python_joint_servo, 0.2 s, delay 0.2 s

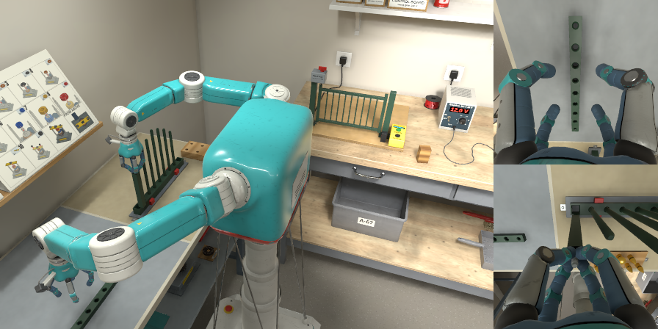R joints 99 14 -79 66 -81 87 26, 471 45 225, 1 0 -100, -71 -70 0, 2, tips 0 -8 122, 7 0 123, 0 7 123, -8 0 123. L joints 68 95 -84 102 -81 69 66, 395 506 149, -1 0 -100, 69 72 -1, 68, tips 0 41 123, 41 0 123, 0 -41 123, -41 0 123. Torso joints 517. Base. Camera -338 1038 1132, 29 -75 -59, -94 -35 -1
right.servo_j([1.722, 0.249, -1.376, 1.156, -1.422, 1.514, 0.460])
right.gripper.move(0.002)
right.move_thumb(0.000, -0.008, 0.122)
right.move_index(0.007, 0.000, 0.123)
right.move_middle(0.000, 0.007, 0.123)
right.move_ring(-0.008, 0.000, 0.123)
left.servo_j([1.193, 1.650, -1.471, 1.778, -1.418, 1.204, 1.158])
left.gripper.move(0.068)
left.move_thumb(0.000, 0.041, 0.123)
left.move_index(0.041, 0.000, 0.123)
left.move_middle(0.000, -0.041, 0.123)
left.move_ring(-0.041, 0.000, 0.123)
torso.move(0.517)
base.move(0.000, 0.000, 0.000)

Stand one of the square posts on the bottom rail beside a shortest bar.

right.servo_j([1.721, 0.235, -1.377, 1.111, -1.423, 1.516, 0.430])
right.gripper.move(0.000)
right.move_thumb(0.000, 0.007, 0.112)
right.move_index(-0.018, 0.000, 0.104)
right.move_middle(0.000, -0.017, 0.104)
right.move_ring(0.017, 0.000, 0.104)
